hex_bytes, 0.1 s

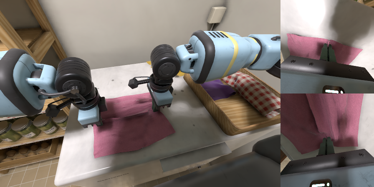R 59 375 262, -2 100 0, -25 0 97, 2. L -149 375 201, -1 100 1, -25 -1 97, 2. Base. Camera 388, 0 74 67, 100 0 0

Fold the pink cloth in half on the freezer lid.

7FC7FF7FF807803800FFF800800800800800800FFF800800800
